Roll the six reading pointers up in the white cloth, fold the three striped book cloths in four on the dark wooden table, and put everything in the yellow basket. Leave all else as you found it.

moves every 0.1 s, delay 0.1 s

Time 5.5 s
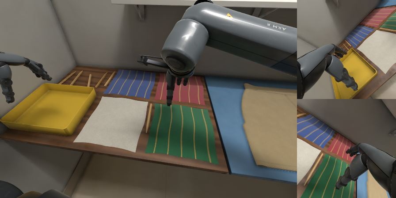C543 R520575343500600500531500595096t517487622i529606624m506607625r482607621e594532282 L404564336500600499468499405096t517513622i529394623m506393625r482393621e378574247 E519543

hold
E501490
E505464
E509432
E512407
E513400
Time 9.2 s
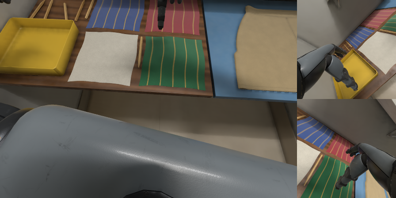C567 R510567351500600500523500597096t517487622i529606624m506607625r482607621e589525296 L396557334500600499476499403096t517513622i529394623m506393625r482393621e377567244 E514568

R501478500e500479500 L500477500e499479502
R500480500e500480500 L500480500e500480501
R500481500e500481500 L501481500e500481500
R500482500e500481500 L500481500e500481499
R500481500e500481500 L500480500e500480500
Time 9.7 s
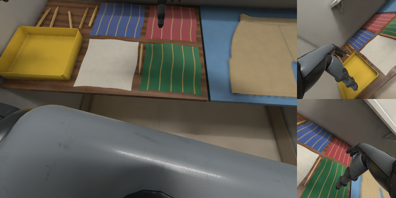C567 R510566350500600500523500597096t517487622i529606624m506607625r482607621e589525296 L396555334500600499476499403096t517513622i529394623m506393625r482393621e377566244 E514568

R500479500e500480500 L500480500e500480500
R500481500e500481500 L500482500e500481499
R500482500e500482500 L500482500e500482500
R500482500e500482500 L500482500e500482500
R500481500e500481500 L500481500e500481500
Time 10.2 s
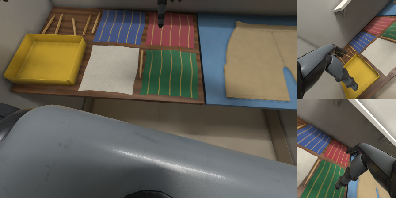C567 R510566351500600500523500597096t517487622i529606624m506607625r482607621e589525296 L396555334500600499476499403096t517513622i529394623m506393625r482393621e377566244 E514568

R500482499e501481500 L500482500e501482499
R500482499e501480500 L501481500e501481499
R501483500e501480500 L501483500e501480497
R501489500e501486500 L500489499e501486497
R500495500 L500495499e501495499
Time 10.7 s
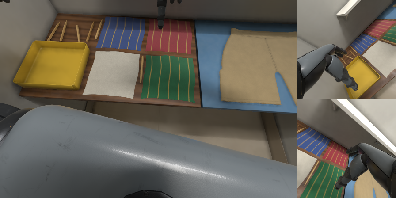C567 R510567350500600500523500597096t517487622i529606624m506607625r482607621e590525296 L396557334500600499476499403096t517513622i529394623m506393625r482393621e377566244 E514568

Le500499500
hold
hold
hold
E499499
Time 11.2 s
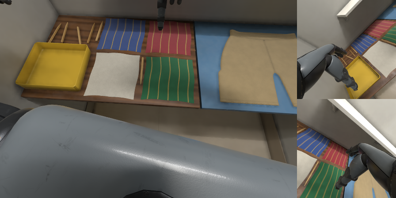C567 R510568350500600500523500597096t517487622i529606623m506607625r482607621e590525296 L396557334500600499476499403096t517513622i529394623m506393625r482393621e377567243 E514568

E497484
E493460
E490438
E489434
E492452
hold
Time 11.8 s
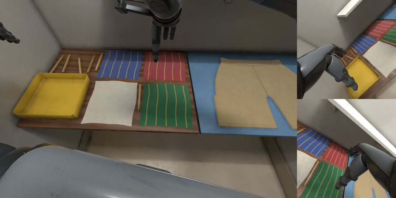C555 R506571347500600500520500598096t517487622i529606623m506607625r482607621e587528295 L393560327500600499480499402096t517513622i529394623m506393625r482393621e377570236 E512556

hold
hold
hold
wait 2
R504501500 L502501503
R509502499 L505503507500499500500
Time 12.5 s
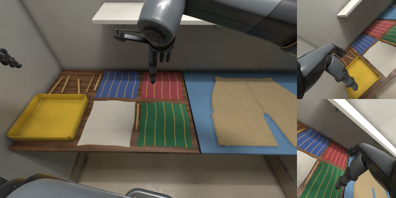C550 R505572346500600500518500598096t517487622i529606623m506607625r482607621e587530295 L391562324500600499481499402096t517513622i529394623m506393625r482393621e377571232 E511550

R515503498 L509506512500498500500
R520504497 L513508517500498500500
R525506496 L516510521500498500500
R530508495 L519513525501497500500
R535510494 L523515528501496500500
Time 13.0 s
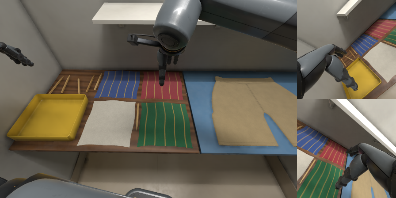C550 R514575345500600500519500598096t517487622i529606623m506607625r482607621e594531291 L396566331500600499484499401096t517513622i529394623m506393625r482393621e376568236 E511550

R538511493 L526517529501496500500
R538512493500501500500 L527517528501496499500
R538513492 L527518526501496499500
R537513491 L527518524501496500500e497478517
R537513491 L528519522501496500500
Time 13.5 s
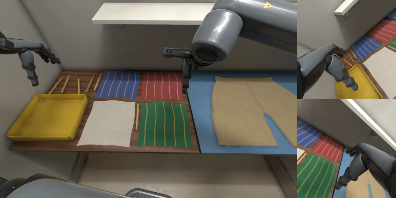C550 R533581341500600500519500598096t517487622i529606623m506607625r482607621e610534277 L409575346500600499492499400096t517513622i529394623m506393625r482393621e373560245 E511550

R536514490 L529519518501495499500
R537515490 L530519516501495499500
R536515489 L531519514500494499500
R535515488 L531519513500492500500
R534516488 L532519513500492500500
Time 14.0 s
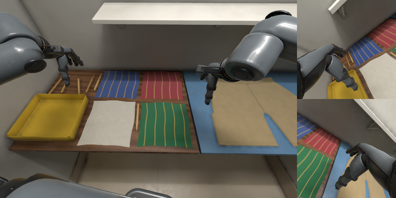C550 R553589336500600500519500598096t517487622i529606623m506607625r482607621e622535259 L425585357500600499501499400096t517513622i529394623m506393625r482393621e374546257 E511550

R534517487 L532520512501492499500
R534518486 L532520511501492499500
R534518485 L532520509500491499500e540444535
R534519485 L533521508500491500500e544457536
R533520485 L534521507500492500500
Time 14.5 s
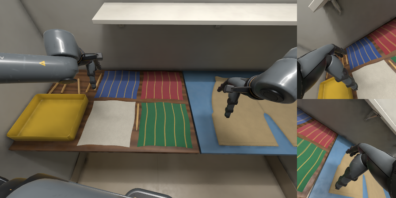C550 R572598329500600500519500598096t517487622i529606623m506607625r482607621e626532239 L442596363500600500517500401096t517513622i529394623m506393625r482393621e388517274 E511550

R529518485 L531519505500493499500
R525516486 L528517503500494499500e527497526
R520514488 L523514502500495500500e520503522
R516511490 L518511501500496500500
R512508493 L513508500500497499500
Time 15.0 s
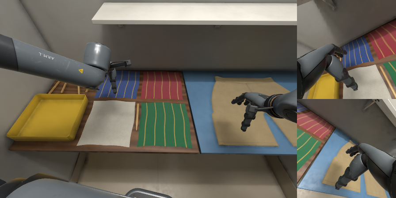C550 R587608322500600500519500598096t517487622i529606623m506607625r482607621e625528225 L458606366499600500529500404096t517513622i529394623m506393625r482393621e406509291 E511550

R508506495 L509505500500498499500e506503507
R504503497 L504502500501499500500e501504504
hold
L500500500500500500500
hold
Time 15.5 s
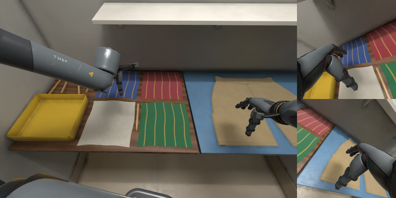C550 R591611319499600500519500598096t517487622i529606623m506607625r482607621e624527222 L462608366500600500532500405096t517513622i529394623m506393625r482393621e410510294 E511550

hold
B500500501
B500500507
B500500519
L498500500 B500500533
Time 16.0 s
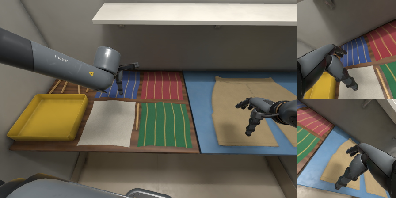C550 R591611319499600500519500598096t517487622i529606623m506607625r482607621e624527222 L462608366500600500532500405096t517513622i529394623m506393625r482393621e410510294 E511550

R499500501 B500500546
R498500501 L498500500 B500500557
R498500501 B500500565
L499500499 B500500570
L499500499 B500500574
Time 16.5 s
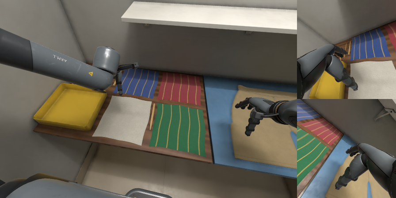C550 R590611319499600500519500598096t517487622i529606623m506607625r482607621e624527222 L462608366500600500532500405096t517513622i529394623m506393625r482393621e410510294 E511550

R500499500 B500500576
B500500575
B500500571
B500500565
B500500557
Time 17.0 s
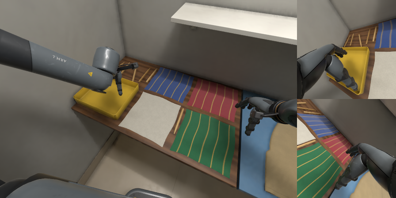C550 R590610320500600500519500598096t517487622i529606623m506607625r482607621e624527222 L462608366500600500532500405096t517513622i529394623m506393625r482393621e410510294 E511550

B500500546
R501500499 B500500533
L502500500 B500500520
B501500507
R502500498 L502499500 B510500500
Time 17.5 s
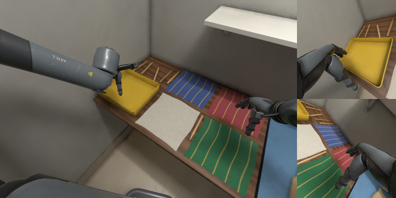C550 R591610320500600500519500598096t517487622i529606623m506607625r482607621e625527222 L462608366500600500532500405096t517513622i529394623m506393625r482393621e410510294 E511550

B525500498
R501502503 B539500499
B549500500
B553500500
B552500500
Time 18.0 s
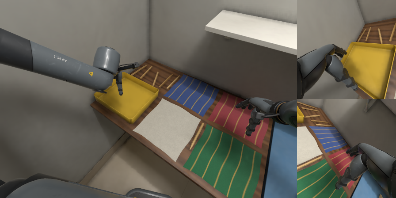C550 R591610319500600500519500598096t517487622i529606623m506607625r482607621e624527222 L462608366500600500532500405096t517513622i529394623m506393625r482393621e410510295 E511550

B544500500
B532500500
B517500500
B505500495
B499500483
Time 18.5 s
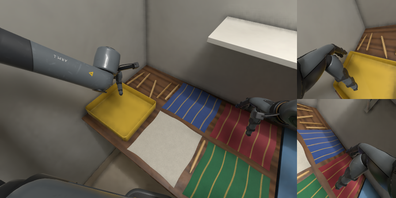C550 R591611319499600499519501598096t517487622i529606623m506607625r482607621e624527221 L462609366500600499532500405096t517513622i529394623m506393625r482393621e410510293 E511550

B499500466
R501500499 L502500500 B500500450
R503501501500500500500 L504501502 B500500439
B500500432
B500500429
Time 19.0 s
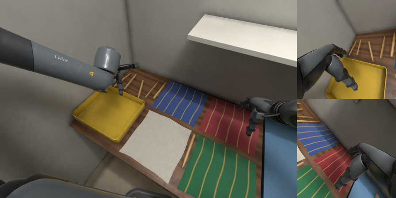C550 R591610319500600500519500598096t517487622i529606623m506607625r482607621e624527222 L463608366500600500532500405096t517513622i529394623m506393625r482393621e411510294 E511550

R500499497 B500500430
B500500435
R499500500 B500500444
B500500456
B500500470
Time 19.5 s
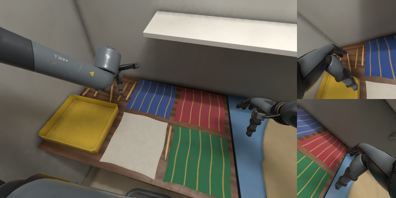C550 R591611319500600500519500598096t517487622i529606623m506607625r482607621e624527222 L463608366500600500532500405096t517513622i529394623m506393625r482393621e410510295 E511550

L498500500 B500500487
R498499501 L497500499
hold
R499500501
hold
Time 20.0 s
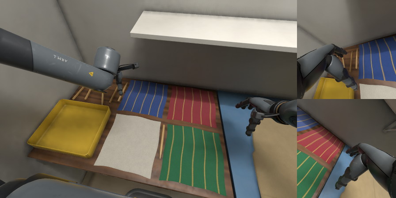C550 R591610319500600500519500598096t517487622i529606623m506607625r482607621e624527222 L462608366500600500532500405096t517513622i529394623m506393625r482393621e410510294 E511550

hold
hold
hold
hold
L498499501
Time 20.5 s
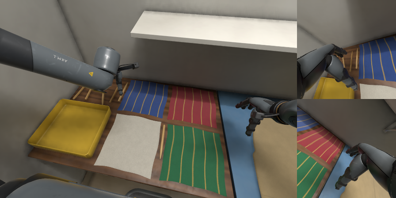C550 R591610319500600500519500598096t517487622i529606623m506607625r482607621e624527222 L462608366500600500532500405096t517513622i529394623m506393625r482393621e410510294 E511550

L493497502500500501500
L485494503500500502500
L476491504501500503500e489497489
L468489505501500504500e486497486
L461488505500500504500e481499482
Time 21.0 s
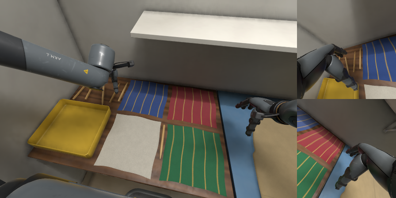C550 R591611319500600500519500598096t517487622i529606623m506607625r482607621e624527222 L456606367497600500532501405096t517513622i529394623m506393625r482393621e407510291 E511550

L456488503499501504500e477501478
L453490500498502504500e475505476
L453494496497502504500e473509475
L457500492495504502500e472515475
L463507488494506500500e472521476
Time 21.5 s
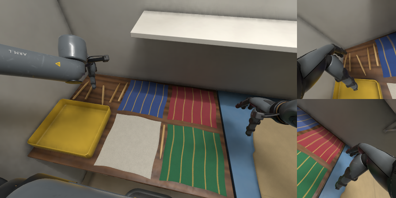C550 R591610319500600500519500598096t517487622i529606623m506607625r482607621e624527222 L431600368490599498530501405096t517513622i529394623m506393625r482393621e394512279 E511550

L472515486493509499500e473527478
L485522484493512497500e476535483
L500528483492516495500e478540487
L516533483492520494500e482544493
L533535483493524493500e487548500
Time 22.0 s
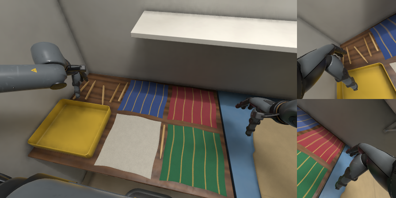C550 R591610319500600500519500598096t517487622i529606623m506607625r482607621e624527222 L420610359493599486510487401096t517513622i529394623m506393625r482393621e380529268 E511550

L549535483495529492500e494552508
Re500501499 L562532483496532491500e501550516
L573527481498535491500e507545523
L580520478500537491500e513543527
L581514474502538491500e519539530
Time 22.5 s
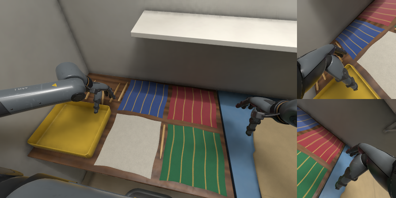C550 R591610319500600500519500598096t517487622i529606623m506607625r482607621e624527222 L453630348497598478448480417096t517513622i529394623m506393625r482393621e380560278 E511550

L580509471504538492500e522531532
L576504467506537493500e525524533
L568501465506535494500e527519531
L561499464506533494500e528515529
L551499466506530495500e526510526
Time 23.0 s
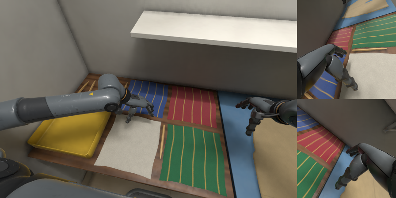C550 R591610319500600500519500598096t517487622i529606623m506607625r482607621e624527222 L491634333496599487407492465096t517513622i529394623m506393625r482393621e391572292 E511550

L541499469506526496500e523506522
L532498472506521497500e520503518
L523498477504517497500e516502513
L516499483503513498500e511502509
L509500490502507499500e507500506
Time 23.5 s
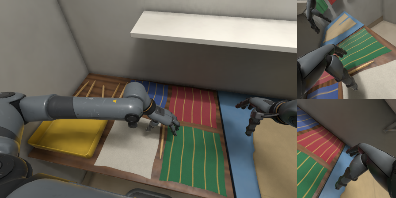C550 R591611319500600500519500598096t517487622i529606623m506607625r482607621e624527222 L513633318499600498401499510096t517513622i529394623m506393625r482393621e403575304 E511550

hold
hold
hold
L500500500
hold
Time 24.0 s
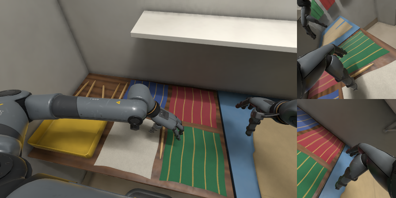C550 R591610319500600500519500598096t517487622i529606623m506607625r482607621e624527222 L515633316500600500401500517096t517513622i529394623m506393625r482393621e405575306 E511550

Lm500504500
Lm500524498r501516502
Lm500550481r504543493
Li500501500m500556457r505562466
Lm500536457r503549448
Lm500514472
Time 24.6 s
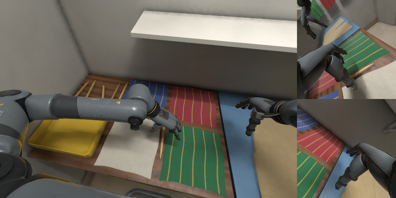C550 R591610319500600500519500598096t517487622i529606623m506607625r482607621e624527222 L515633316500600500401500516074t517513622i529395624m506450596r487448603e405575306 E511550

Lm500503491
Lm500502495r500501493
Lt500499500i500504501r500500495
L500501500t500493502i499512502m500500497
L500503500t500488502i499516499
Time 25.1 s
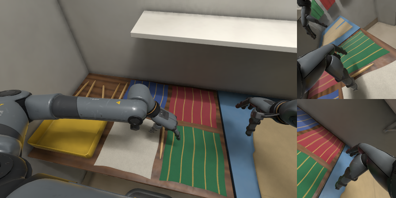C550 R591610319500600500519500598096t517487622i529606623m506607625r482607621e624527222 L515633316500600500401500516070t517513622i529396624m506456576r487460569e405575306 E511550

L500505500t500486501i499514496
L499507500500501499500i499511490
L499509500t500494500i499511486
L499509500500500500500i499511489
L499509500t500499496i499510493
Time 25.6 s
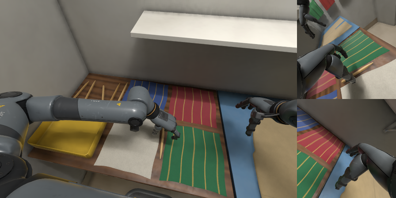C550 R591610319500600500519500598096t517487622i529606623m506607625r482607621e624527222 L515636316500600500402500517043t517497625i527419615m506456575r487460566e405577305 E511550

L499509501t500494492i499510498
L499509500t500488484i499505499
L499509500t500489486i500505500
L499510500t500491491i500502500
L499509500t500491497
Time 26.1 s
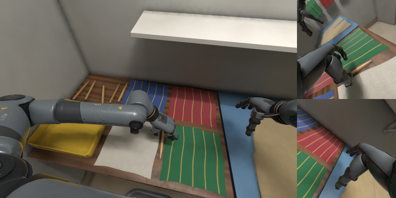C550 R591610319500600500519500598096t517487622i529606623m506607625r482607621e624527222 L515641316500600500401500517025t517485611i526431609m506456575r487460566e405579304 E511550

L499509500t500494499
L500509500
L500507500t500497500
L499505501t500497500
Lt500498499i500504499m500500499
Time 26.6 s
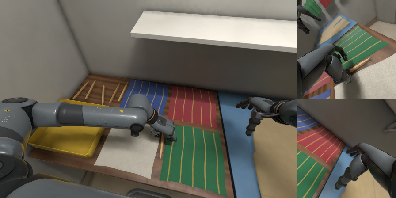C550 R591610319500600500519500598096t517487622i529606623m506607625r482607621e624527222 L514646316500600500402500517016t517477607i526433609m506456575r487460566e406581303 E511550

Lt500501500i500500501m500500499
Lt500499500i500499500m500501500
Lm500500501
L500500500t500499500i500501500
L501502501t500499500i500502500
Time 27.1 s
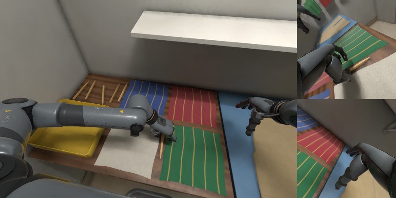C550 R591610319500600500519500598096t517487622i529606623m506607625r482607621e624527222 L514647316500600500402500517013t517475607i526433609m506457575r487460566e406581303 E511550

L501505504t500495498i499506498m500500498r500500498
L501508506t500499500i500501500m500500499r500500501
L502509507r500500501
L502508506m500500501
L501507505
